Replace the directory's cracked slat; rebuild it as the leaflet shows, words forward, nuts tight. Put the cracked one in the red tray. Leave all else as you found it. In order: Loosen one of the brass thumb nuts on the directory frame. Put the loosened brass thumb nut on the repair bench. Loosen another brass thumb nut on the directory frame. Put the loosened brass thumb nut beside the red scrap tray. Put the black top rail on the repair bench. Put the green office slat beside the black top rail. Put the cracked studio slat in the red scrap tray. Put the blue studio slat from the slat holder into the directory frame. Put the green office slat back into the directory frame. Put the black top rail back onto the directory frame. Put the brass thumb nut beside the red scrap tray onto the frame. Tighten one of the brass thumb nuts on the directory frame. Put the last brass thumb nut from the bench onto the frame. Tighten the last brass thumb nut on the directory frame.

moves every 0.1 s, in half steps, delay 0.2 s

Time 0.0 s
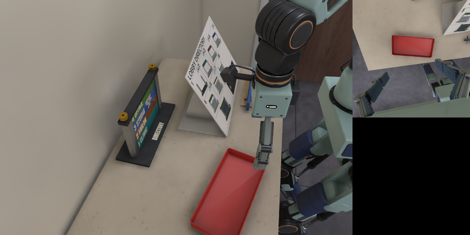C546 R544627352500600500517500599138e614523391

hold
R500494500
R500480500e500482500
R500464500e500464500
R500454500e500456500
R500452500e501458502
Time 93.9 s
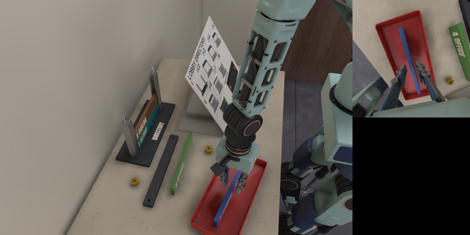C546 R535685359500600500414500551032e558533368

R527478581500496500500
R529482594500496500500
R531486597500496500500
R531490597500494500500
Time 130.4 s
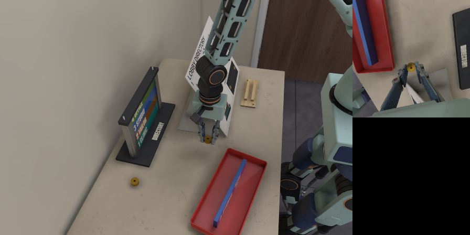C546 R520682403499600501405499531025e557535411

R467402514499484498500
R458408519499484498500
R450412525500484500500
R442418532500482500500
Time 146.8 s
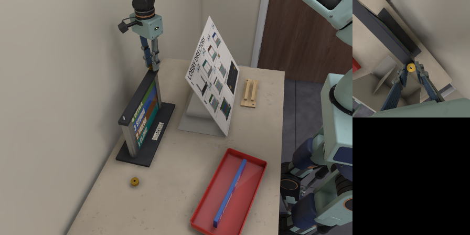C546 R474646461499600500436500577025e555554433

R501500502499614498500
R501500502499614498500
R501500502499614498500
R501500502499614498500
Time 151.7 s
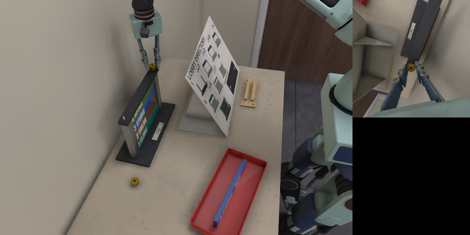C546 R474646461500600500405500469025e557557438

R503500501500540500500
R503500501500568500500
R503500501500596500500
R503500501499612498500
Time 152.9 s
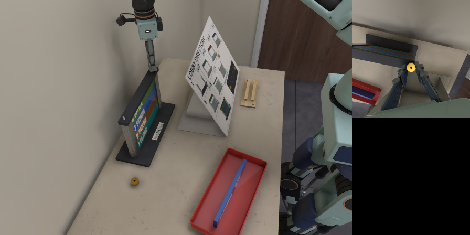C546 R474646461499600500492500600025e553553430

R503502501499616498500
R503502501499616498500
R503502501499614498500
R504502503500614500500
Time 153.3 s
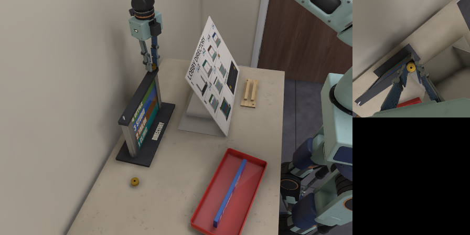C546 R474646461500600500571500570025e551552425

R504502503500616500500
R504502503500600500500
R504502503500576500512e496502493
R504502503500548500500
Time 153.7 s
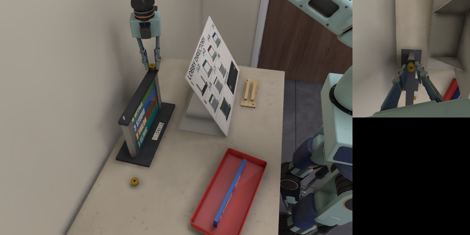C546 R474646461500600500600500491025e548552421

hold
R499500498500504500500
hold
R500500500500484500500
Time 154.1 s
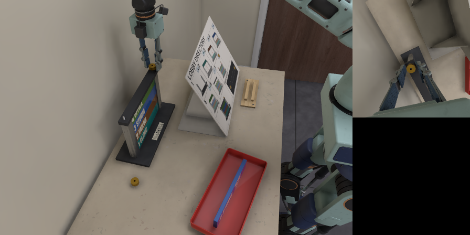C546 R475647462500600500589500454037e548552420

R500500500500460500500
R500500500500432500500
R500500500500404500500
R500500500500388500500
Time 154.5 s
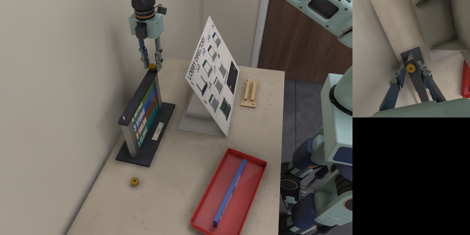C546 R475647461500600500594500467037e548552420

R500500500500386500500
R500500500500386500500
R500500500500384500500
R500500500500384500500
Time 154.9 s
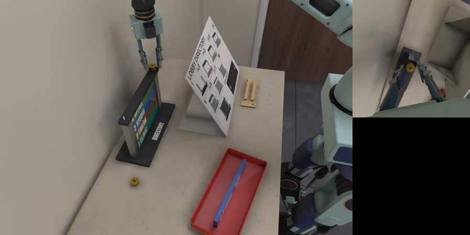C546 R475647461500600500590500543037e550552424

R500500500500388500500
R500498500500388500500
R500498500500384500500
R500500500500386500500
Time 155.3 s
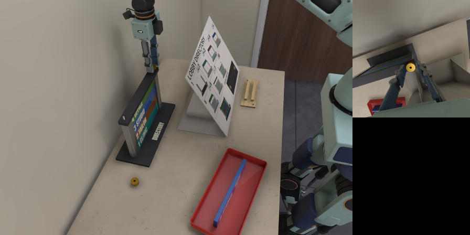C546 R475647461500600500525500597037e552553428

R498500501500388500500
R497500499500386500500e511510524
R500500500500386500500
R500500500501386502500
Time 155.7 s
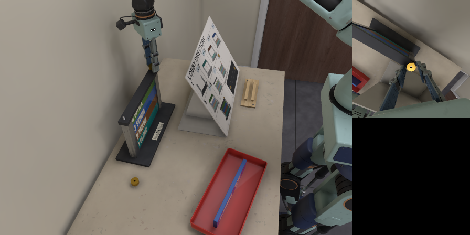C546 R475646461500600500441500581037e554554432

R500500500501388502500
R502500499500402500500
R500500500500424500463
R500500500500454500500
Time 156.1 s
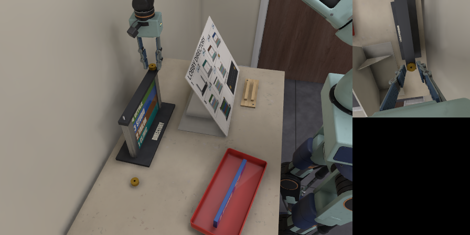C546 R475646461500600500400500507037e556556437

R500500500500482500500
hold
hold
hold
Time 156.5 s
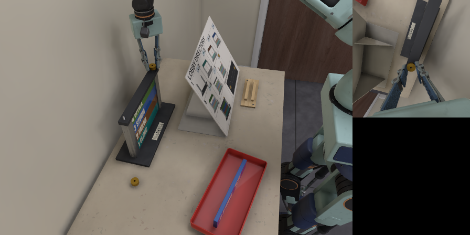C546 R474646461500600500405500469026e557557439

hold
hold
R503500501500524500500
R503500501500552500500
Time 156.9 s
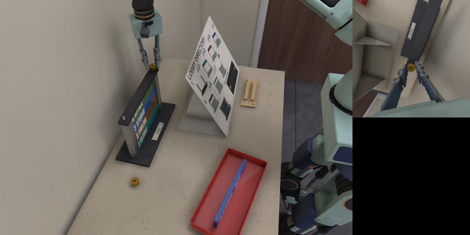C546 R474646461500600500405500469025e557557439

R503500501499578498500
R503500501499598498500
R503500501500608500500
R503500501500612500500
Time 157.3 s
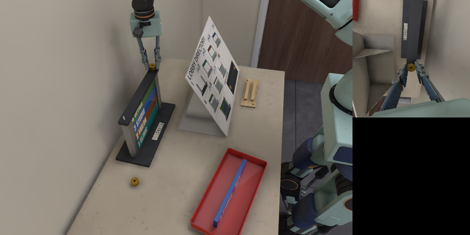C546 R474646461500600500400500504025e556556437

R503500501499612498500e493496488
R503502501499614498500
R503502501499612498500
R503502501499612498500
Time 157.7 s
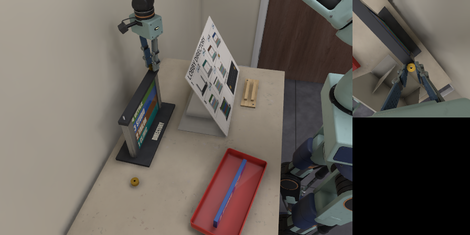C546 R474646461500600500434500575025e555554433

R503502501499610498500
R503502501499612498500
R503502501499610498500
R503502501499608498500
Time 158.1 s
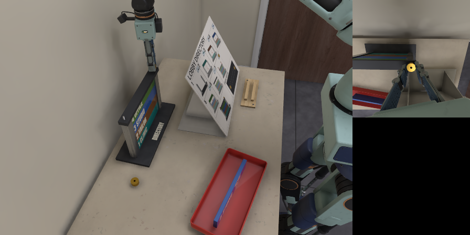C546 R474646461500600500512500599025e552553429

R503502501500612500500
R503502501500610500500
R503502501500610500500
R504502503500606500500
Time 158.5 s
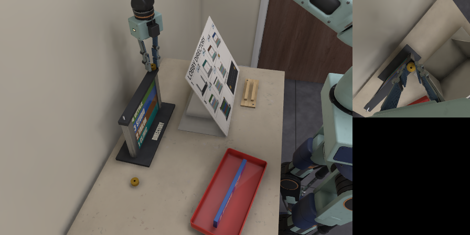C546 R474646461500600500582500558025e550552425

R504502503500582500500
R504502503500556500500
R504502503500546500500
R504502503500542500500
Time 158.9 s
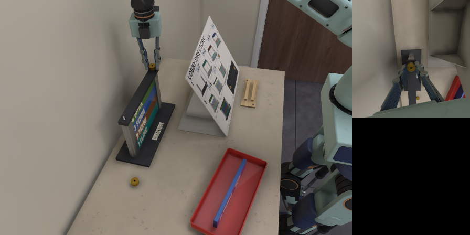C546 R474646461500600500599500489025e548552421

R504502503500534500500
R504502503500526500500
R504502503499518498500
hold
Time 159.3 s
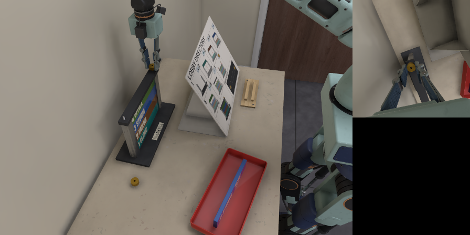C546 R474646461499600500592500461025e548552419

hold
hold
hold
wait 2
R500500500500500500500
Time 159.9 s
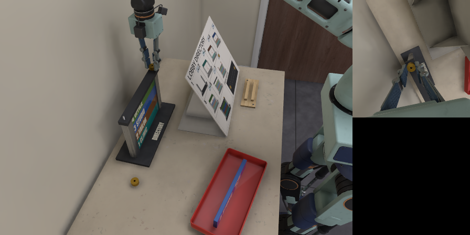C546 R474646461500600500589500455025e547552419

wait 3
R500500500500500500517
hold
hold
R500500500
hold
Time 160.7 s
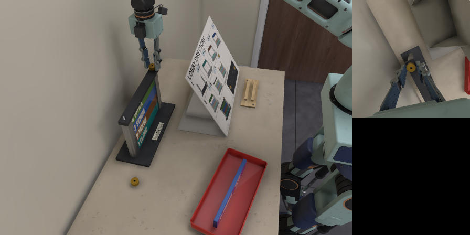C546 R474646461500600500589500455038e547552419

hold
R500480500500502500500
R501462497
R499454482502498499500
R494460460502492499500
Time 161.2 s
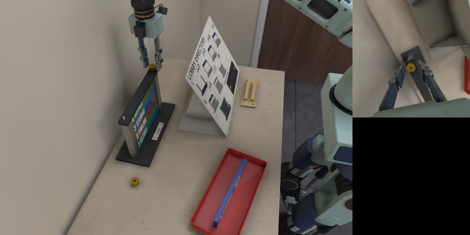C546 R474645461500600500589500455042e548552419

R491474427500478500500
R492488404499464498500
R493496392499450498500
R494502391500436500500
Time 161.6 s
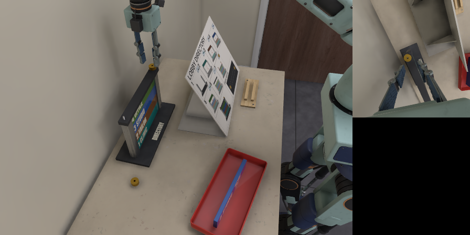C546 R473637452499600500593501462042e549546414

R498508389500430500500
R499512391500430500500
R496516390499428498500
R493520392499428498500
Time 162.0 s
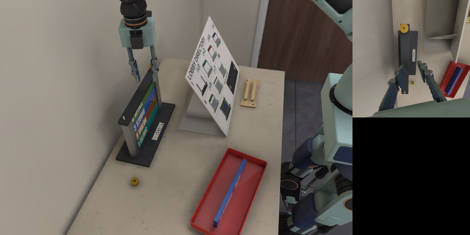C546 R472637428500600500600500506042e552539404

R486528393498430501500
R484536397498430501503
R479544404500430500500
R473552410500430500500
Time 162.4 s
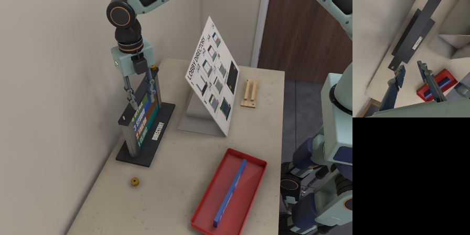C546 R470642404500600500581500558042e551538397

R471564418500428500500
R469574428498430501500
R471584439498434501500
R473594451498442501500
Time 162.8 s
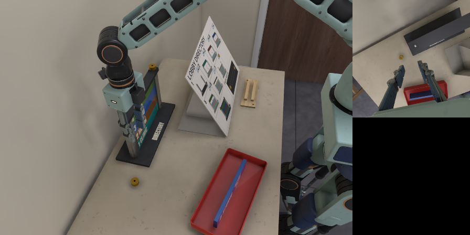C546 R464653384500600501539499592045e543547392

R479596466498458501500
R485592481499474503500
R491572491499488503500
R498550497
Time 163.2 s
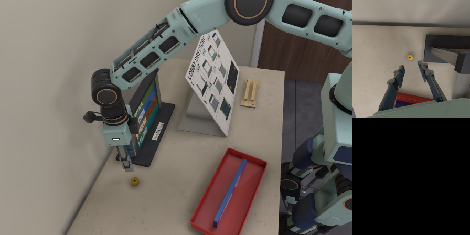C546 R458673373501600500496500600045e535564388

R500524500
hold
hold
hold
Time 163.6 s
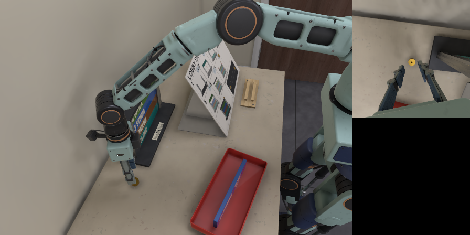C546 R457685372500600500491500600045e532572387

hold
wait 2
R500514500
R501528502502500499497e495522507
R501538502e494528506
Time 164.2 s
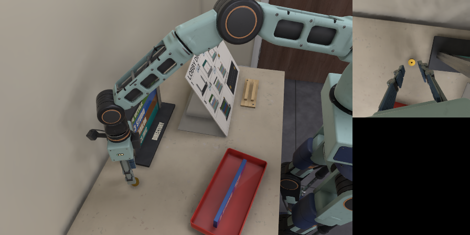C546 R457685372500600500491500600045e532572388

R499538503e495526498
R501536502
R500528500
R501524497
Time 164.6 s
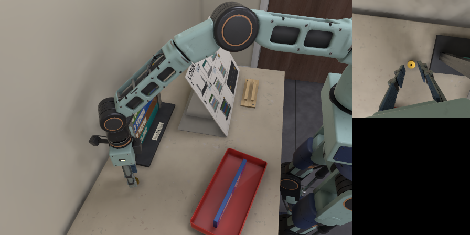C546 R457692372501600500491500600042e530577388

R499518498
R500510500
hold
R500500500
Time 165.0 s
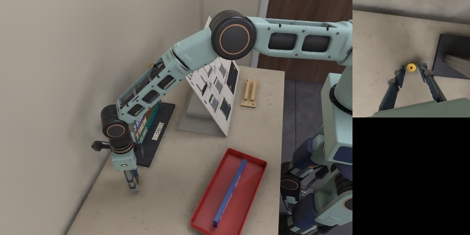C546 R457698372500600500491500600042e530581387

hold
R500500500500500500460
R500500500500500500460
R500500500500500500460
R500500500500500500467
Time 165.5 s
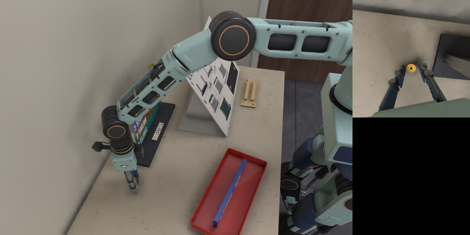C546 R457698372500600500491500600038e530581387

hold
hold
hold
hold
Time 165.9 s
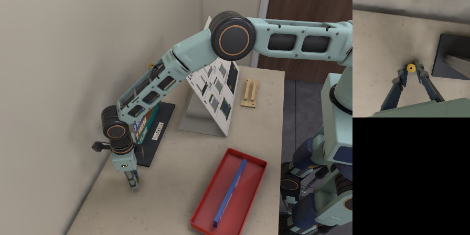C546 R457698372500600500491500600025e530581387

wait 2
R500482500
R500460500500498500500
R500434500500492500500
R499418503500480500500
